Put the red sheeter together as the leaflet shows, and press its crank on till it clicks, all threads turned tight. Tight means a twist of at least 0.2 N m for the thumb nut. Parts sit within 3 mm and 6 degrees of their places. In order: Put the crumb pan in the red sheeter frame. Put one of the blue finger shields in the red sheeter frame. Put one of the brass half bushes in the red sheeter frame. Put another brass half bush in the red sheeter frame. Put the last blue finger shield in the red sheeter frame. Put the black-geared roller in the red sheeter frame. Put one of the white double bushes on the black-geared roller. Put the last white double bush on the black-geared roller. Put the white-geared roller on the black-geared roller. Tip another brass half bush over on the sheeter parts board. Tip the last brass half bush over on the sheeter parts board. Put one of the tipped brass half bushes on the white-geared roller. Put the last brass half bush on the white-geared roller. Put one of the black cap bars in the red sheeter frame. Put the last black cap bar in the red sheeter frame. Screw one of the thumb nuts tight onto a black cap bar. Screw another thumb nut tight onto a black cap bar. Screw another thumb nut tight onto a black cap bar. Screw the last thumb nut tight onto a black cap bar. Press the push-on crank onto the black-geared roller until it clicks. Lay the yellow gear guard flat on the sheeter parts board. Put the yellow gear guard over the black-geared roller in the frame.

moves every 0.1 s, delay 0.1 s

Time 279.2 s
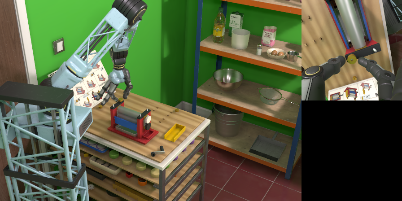C530 R453787750500600500416500446030t500472676i530622659m500526679r470625657e474635672

hold
R500503500500502500500t500504500i500502498m500496500
R499504500500503500500t500505500m500494500
R499503500500504500500t500506500m500494500
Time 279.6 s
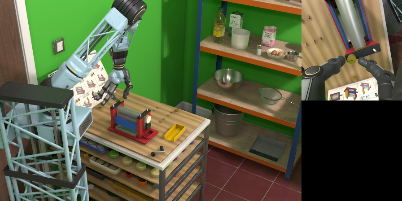C530 R453788750500600500416500447029t500473676i530622659m500525679r470625657e473635672

R499501500500508500500t500502500m500497499
R500500500500518500500t500505498i500502498m500492497r500498501
R500500500500529500500t500509496i500498502m500486494r500494505e490493506
R500500500500540500500t500512495i500494505m500483493r500493506
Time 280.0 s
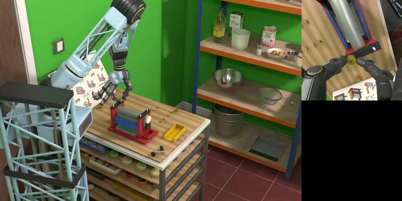C530 R453788750500600500409500458021t500476676i530621660m500520678r470624658e472634674

R500500500500548500500i500492506m500484494r500492506
R499499501500552500500i500492506m500484494r500492506
R499499501500553500500t500510497i500493505r500492506
R500499500500554500500i500493504r500492505
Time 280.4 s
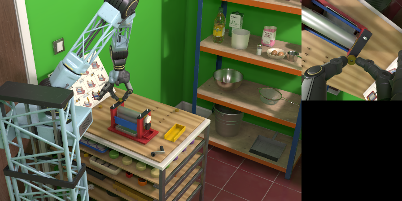C530 R453789750500600500402500520017t500478675i530613667m500519677r470615665e464629678

R500499500500554500500r500492505e476489512
R500499501500555500500t500511496i500495503r500492505
R500499500500555500500i500493504r500492505
R500499500500556499500i500493504r500492504
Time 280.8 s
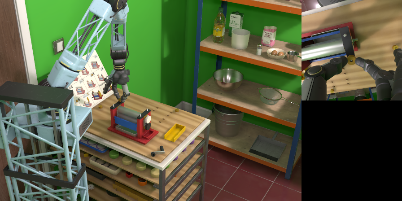C530 R453789751499600500443500582017t500478675i530606671m500519677r470606671e454625684

R500499500500557499500e477492513
R500499501500557500500
R500499500500556500500i500498501r500496501
R500499500500556500500
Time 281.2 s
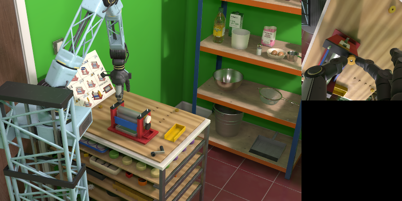C530 R453789750500600500518500598017t500478675i530599675m500519677r470598675e444622689

R499499500500558499500
R500499500500559499500
R500499500500559499500
R499499500500559500500
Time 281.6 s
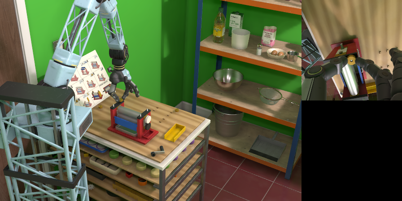C530 R453789750500600500584500554017t500478675i530598675m500519677r470594676e434620695

R499499500500560500500e480499511
R500500500500560500500
R499500500500559499500
R499500500500559499500
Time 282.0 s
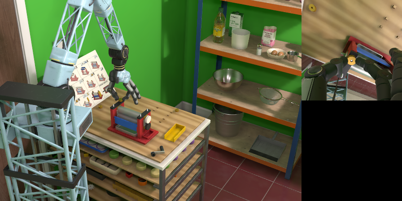C530 R453789750500600500597500474017t500478675i530598675m500519678r470594676e426619699

R499499500500559500500
R499500500500560500500
R499500500499560500500e478503514
R499500500499559500500
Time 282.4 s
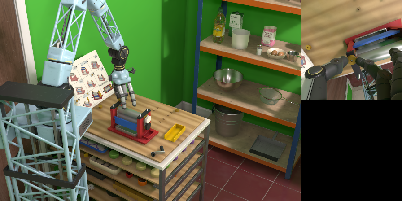C530 R453789750500600501545501411017t500479675i530598675m500519678r470594676e417619705

R499500500499558500500
R499500500500555500500
R498500501500537500500
hold
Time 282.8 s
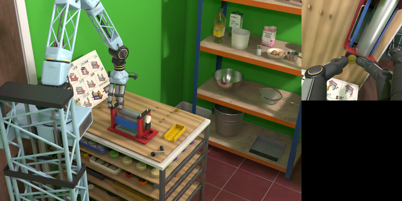C530 R453789750500600500466500406017t500479675i530598675m500520678r470594676e408621710

R499500501499502500500
hold
hold
R499499500500498500500t500505499m500490497
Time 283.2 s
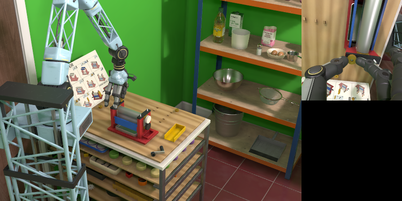C530 R453789750500600500453500412017t500480675i530598675m500520678r470594676e405621711

R499499500500495500500t500501500m500499500
R499499500500487500500t500499500m500501500
R500499500500476500500
R500499499500461500500t500498500m500501500
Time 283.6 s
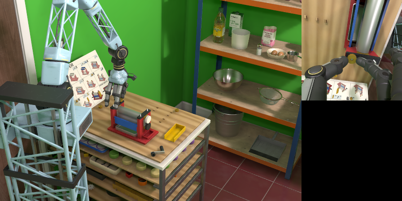C530 R453788750500600500460500409018t500479675i530598675m500521678r470594676e406621710

R501499499500449500500t500498500e522495486
R501499499500443500500t500496500i500503498m500504499r500504498
R501499500500442500500m500504499
R500500500500442501500t500497500i500508495r500510496
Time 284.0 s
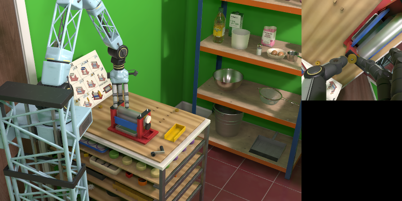C530 R453788750501600500523500403022t500477675i530598675m500523678r470595676e413619706

R500500500500442501500t500497500i500515491r500517491
R501500500500442500500t500498501i500516490r500519489
R501500500500443500500t500498501i500515489r500516489e523499486
R499500500500443500500i500511492m500500501r500511491
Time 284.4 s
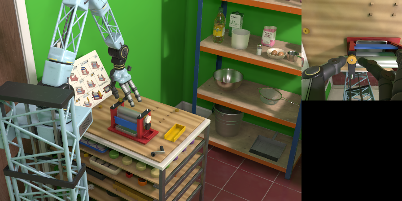C530 R453788750500600500587500450029t500474675i530613667m500526678r470612667e421618701

R500500500500443501500i500507494r500507494
R500500500500442501500i500505496r500505496
R500500500500442500500
R500500500500443500500r500501499
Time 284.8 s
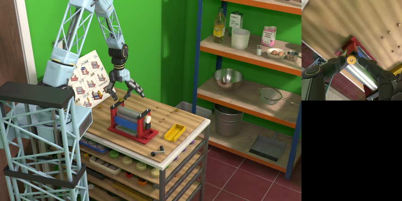C530 R453788751500600500596500528031t500472676i530624658m500526678r470624658e431619696

R500500500500443500500e525504486
R500500500500442501500
R500500500500442501500r500503497
R500500500500443501500
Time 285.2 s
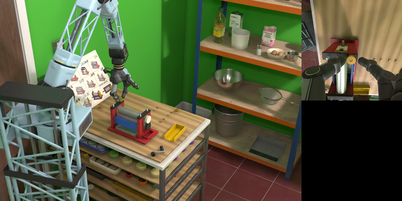C530 R453788751500600500545500589030t500472676i530625657m500526678r470622660e440620691

R499500500500444500500
R500500500500445500500
R500500499500445500500
R500501499500445501500e528511485
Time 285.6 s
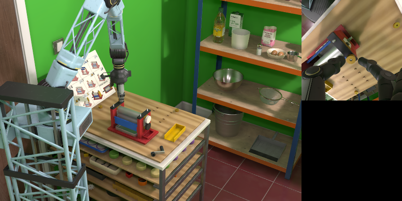C530 R453787751500600500468500595030t500472676i530625657m500526678r470622659e449622686

R500501499499446501500
R500500500500447500500
R500500500500448500500e525513485
R499500500500448500500
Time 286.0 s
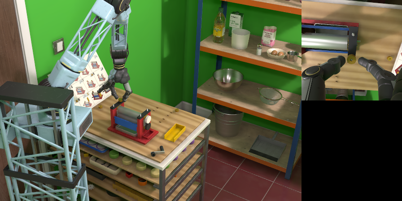C530 R453788751500600500411500546030t500472676i530625657m500526678r470622659e459626680

R501500499500448501500
R500500500500448501500
R500500500500450500500e525517487
R500500500500466500500
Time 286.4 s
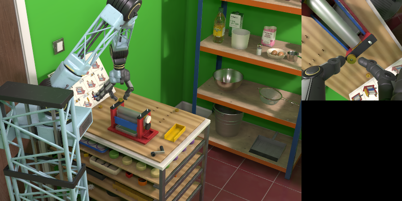C530 R453787750500600500403500474030t500472676i530625657m500526678r470622659e469632674

R500501500500485500500
hold
hold
hold
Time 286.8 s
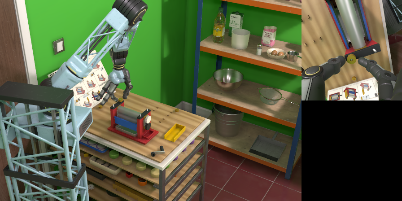C530 R453788750500600500416500446030t500472676i530625657m500526678r470622659e474636672

R501502499500501500500t500503500m500496500r500502498
R500504499500502500500t500505500m500494500
R500503500500505500500t500505500m500494500
R500501500500508500500t500505500m500494500r500503497
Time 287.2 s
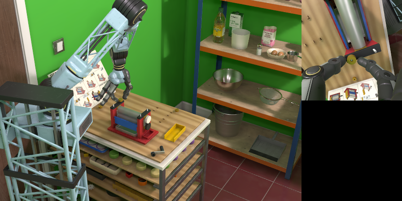C530 R453788750500600500415500447026t500474676i530625657m500523679r470622660e474636673

R500499500500518500500t500504498m500492497
R499500500500529500500t500514494i500496503m500477490r500500499
R500500501500540500500t500523490i500492506m500466482r500496503
R500499501500547500500t500523490i500492506m500466482r500493505e479486512
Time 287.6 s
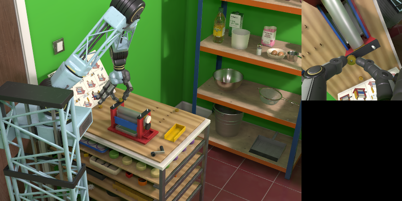C530 R453789750500600500405500469018t500478675i530624658m500519678r470620661e471634675

R500499501500551499500t500524489i500492506m500464481r500494504
R500499501500552499500t500523490i500492506r500497502
R500499501500553500500i500492505r500499500e476488512
R500499501501554500500i500492505
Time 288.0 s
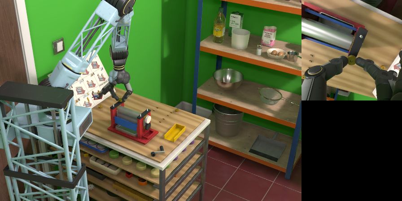C530 R453789750500600500407500536016t500479675i530614666m500518677r470607671e461628680

R500499501500555500500i500492505m500465482
R500499501500556500500i500492505r500504497e477490513
R500499501500556500500i500492505
R500499500500556499500i500492504
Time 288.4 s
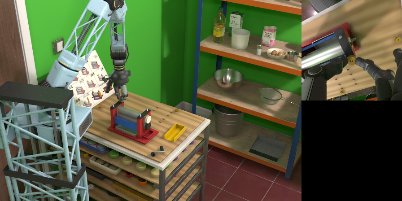C530 R453789750500600500458500591016t500479675i530604672m500518677r470602674e451624685

R500499501500556499500
R500499501500557500500
R501499500501557500500t500522491i500497501m500466483e480495510
R500499500500558500500
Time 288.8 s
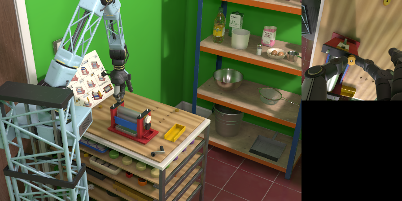C530 R453789750500600500536500593016t500479675i530596675m500518677r470602674e441621691

R500499500500558499500
R500499500500558499500
R500499500500558499500
R500499500500559500500t500521491m500467483
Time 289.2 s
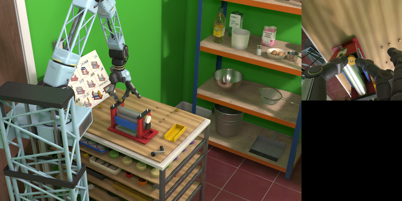C530 R453789750500600500592500538016t500479675i530594676m500518678r470602674e432619696

R500499500500559500500e480499511
R500499500500558499500m500468484
R500500499500558499500t500520492
R499502499500558500500t500518492m500470485
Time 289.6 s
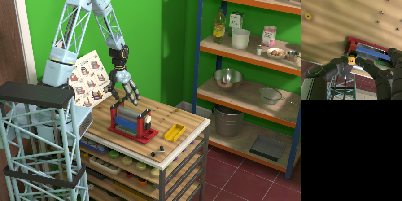C530 R453788750500600500591500458014t500480675i530594676m500518677r470602674e424619701

R497505499499558500500t500510496i500501500m500476488
R496505500499559500500m500477489e478505517
R495506501499552500500t500508497m500479490e481506515
R495506501499531501500t500507497i500499500m500480491
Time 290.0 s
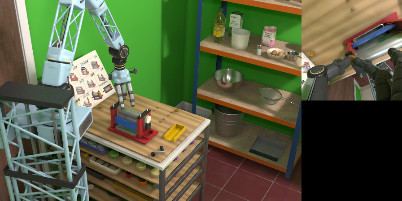C530 R454787750501600501532500405003t500487672i530595676m500514676r470602674e414619705

R495506502499511500500t500506498m500482493
R496506502500502500500t500505498m500482493
Rm500482493
Rm500483493
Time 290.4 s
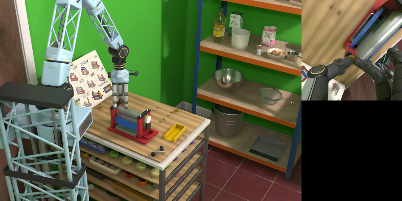C530 R454787750501600500504500400003t500487672i530594676m500514675r470602674e411620707

R496506502500500501500t500504498m500484493
R495506502500511501500
R496506502500527501500m500484494
R496506502500527501500t500505498m500482493
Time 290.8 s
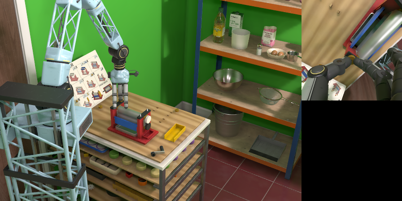C530 R454787750501600500499500400004t500487672i530594676m500514675r470602674e410620707

R496506502500515501500t500506498m500480492
hold
hold
Rt500505498i500501500m500482493r500509494
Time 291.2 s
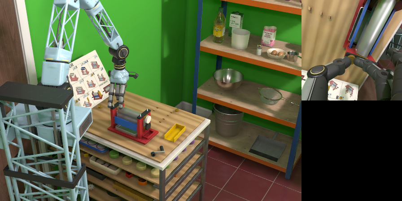C530 R454787750500600500474500403004t500487672i530594676m500514676r470602674e408620709

Rt500499500i500511495m500491496r500508495
Rt500489503i500520489m500504501r500514490
Rt500484504i500522487m500512503r500520484
Rt500482504i500518487m500514503
